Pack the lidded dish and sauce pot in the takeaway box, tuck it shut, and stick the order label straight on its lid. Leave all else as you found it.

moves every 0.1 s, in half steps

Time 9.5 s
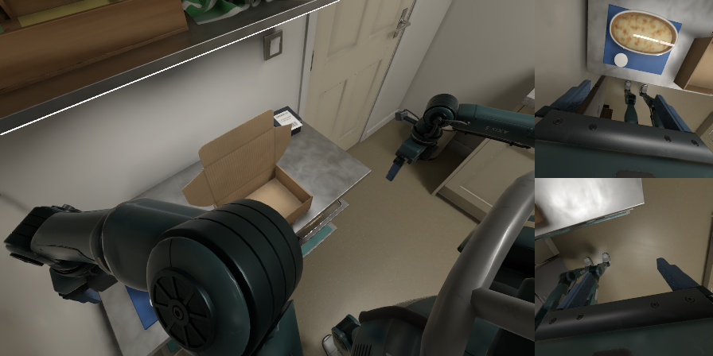C554 R600652367500600500579500562110e662589324 L428630282500600499579500561110e494545263

hold
R500504500 L500504500
R500516500e500516500 L500516500e500516500
R500530500e500532500 L500530500e500532500
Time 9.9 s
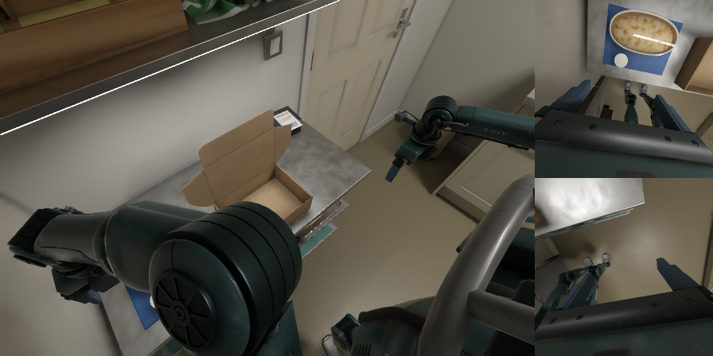C554 R600654367500600500579500562110e662590324 L428633281500600500579500561110e494546263

R500544500e500544500 L500544500e500544500
R500552500e500544500 L500552500e498546502
R500554500e500544500 L500554500e498548502
R500550500e500546500 L500550500e500546502
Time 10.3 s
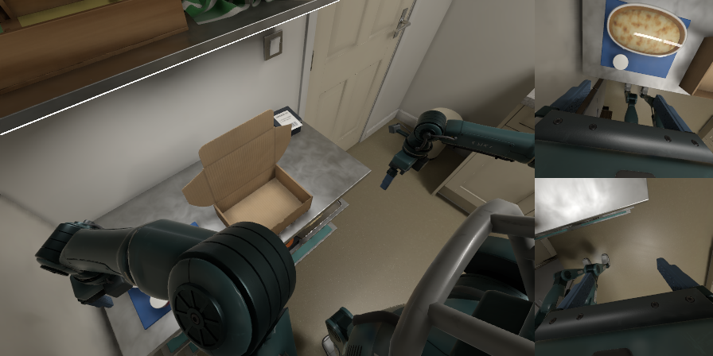C554 R600664367500600500578500562110e661600324 L428642281500600499579500561110e493555263

R500542500e500542500 L500542500e500542500
R500540500e500542500 L500540500e500542500
R500540500e500542500 L500540500e500542500
R500540500e500542500 L500540500e500542500
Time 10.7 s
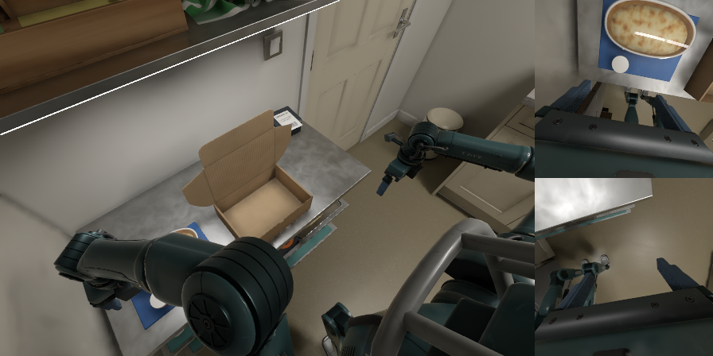C554 R600674367500600500579500562110e661609324 L428652281500600499579500561110e493564263

R500540500e500542500 L500540500e500542500
R500538500e500542500 L500538500e500540498
R500530500e500540498 L500530500e503538496
R500514500e500526500
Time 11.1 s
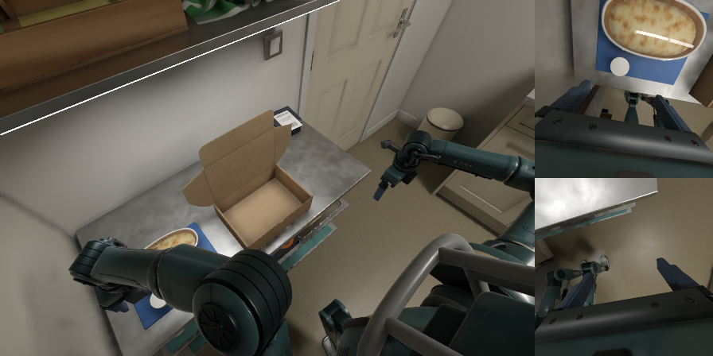C554 R600681367500600500579500562110e662617324 L428659282500600499579500561110e494573263

Re500508500 L500502500
hold
hold
hold
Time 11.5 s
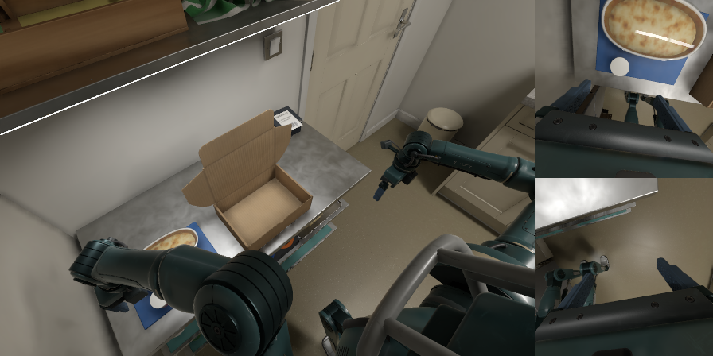C554 R600681367500600500579500562110e662618324 L428659282500600499579500561110e494574263

R497504485493504503500 L495500503500502502500
R490506468483510505500 L491496504499504504500
R483508450472518507500 L484494507499506506500
R476510434464524509500 L480492510499506506500
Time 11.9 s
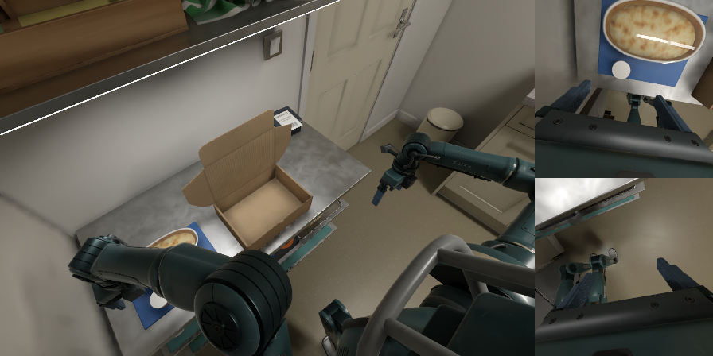C554 R598682359495599486584512554110e662619324 L425658283497600499581503559110e494574263

R468506421457530510500 L477492512499508506500
R459498413451534511500 L477490512500508508500
R445488404442542514500 L477488514500508510500
R431476402436548514500 L475488514498508510500
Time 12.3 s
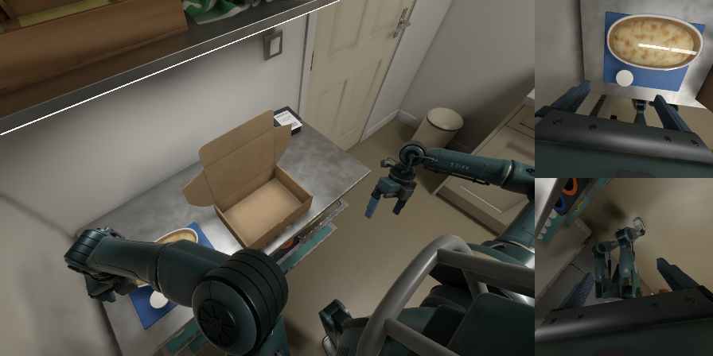C554 R590681343482589458591531526110e661619325 L421656285492600499583507555110e493575264

R419464411432552514500 L472488517498510510500
R409452422429558511500 L470486519498512512500
R399442440428560507500 L468482520497514514500
R396436458428560505500 L467480522497514514500
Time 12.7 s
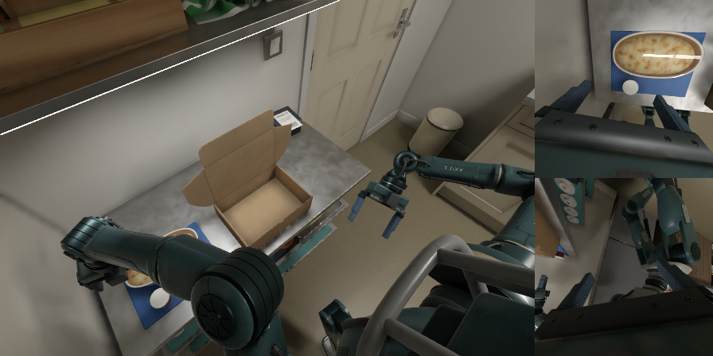C554 R571672326453559434588537471110e660621326 L415653289484599498587515547110e492577265

R390434477429562501500 L465478526497516514500
R389434495429562497500 L462478527497516516500e488508500
R388434510428562495500 L462474529497518518500
R390434524428560495500 L466474530495518517500
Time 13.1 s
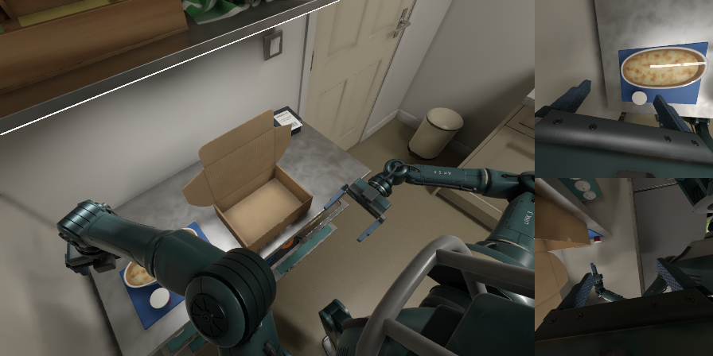C554 R546657325422523442560501420110e657627329 L406647295471596498590527535110e489579265

R392436535426558492500 L467472533495518517500
R398442542426556492500 L469474533495518517500
R402444547424554492500 L469472535495518517500
R411448552424552492500 L471472535493520517500
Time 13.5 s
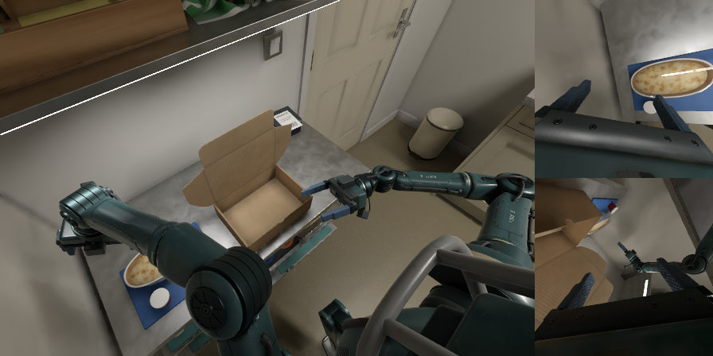C554 R525645333405504469525451416110e652635334 L400642302460591499589540521110e488582267

R421454554424550494500 L475472538493520517500
R430462556424550494500 L477472538494520519500
R443474556424550492500 L480472539492520519500
R453488556427550490500e453476534 L480470539493518517500
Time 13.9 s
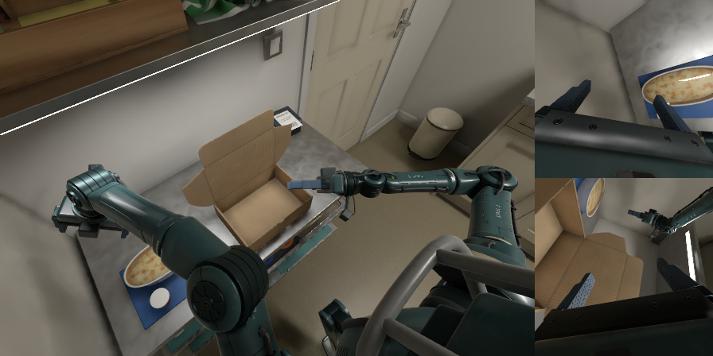C554 R512638343400501499500416446110e643636341 L395636309449586500586551508110e487585269

R462502548425548486500e449480531 L484472542493520517500
R467516534424546482500e449490531 L486472544492520519500
R476524518424542480500e444494528 L490472545490520519500
R481532503424542480500e440496527 L492472543491520517500
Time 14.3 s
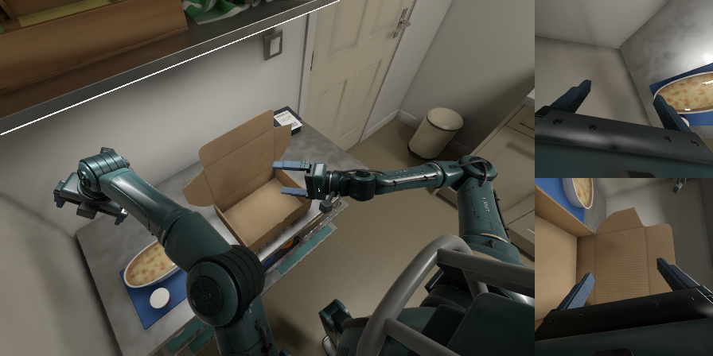C554 R505642351407524528477403509110e632633347 L392629320438578504578562490110e486589271

R490536488427542478500e436494525 L495478540493518515500
R499540473426542472500e430490524 L497478538493518515500
R512542457429542466500e429484521 L502482535493516515500
R523542443434540461500e427480519 L502482533493514513500
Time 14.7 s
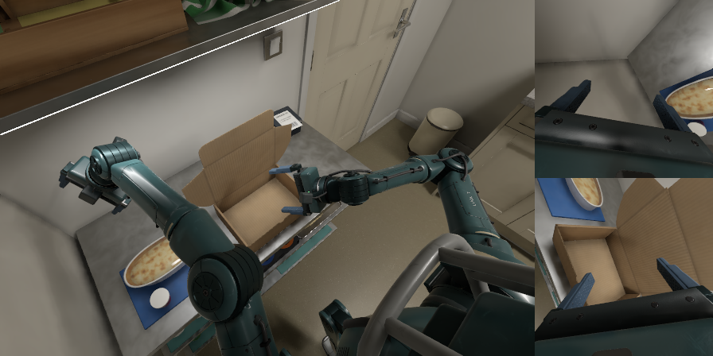C554 R505649346423554533471424557110e618631352 L392626326431572507570568479110e485591272

R531538433441536458500e432476516 L502484531494512511500
R538532430449530458500 L501488525494512509500
R541522432459524460500 L503488525496512509500
R542516437468518463500 L505488525496510509500
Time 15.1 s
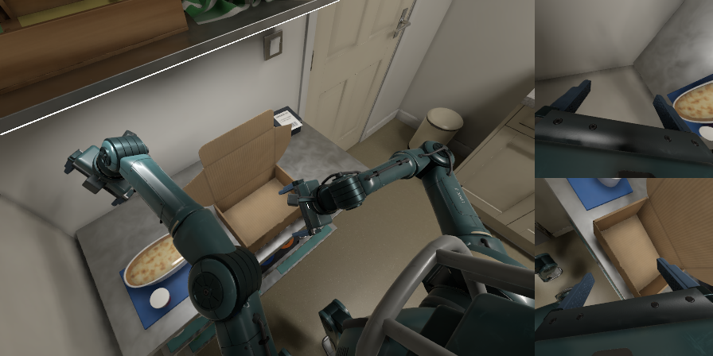C554 R512656331450584521470460587110e605627354 L392623332427567511562572470110e485594273

R534508451477512471500 L505490519497508507500
R525506466484508479500 L502494513497506506500
R513502484492504488500 L501496506
hold
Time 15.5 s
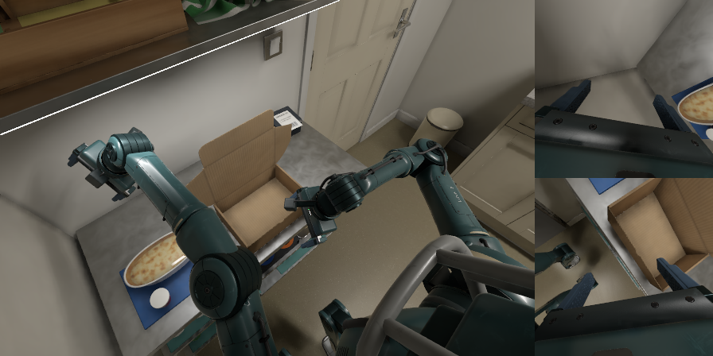C554 R518657324465593513471476593110e599625355 L393621336425565513558574466110e484595273

R500500500
hold
L498500500
L486494497500500508500
L471486494501498518500
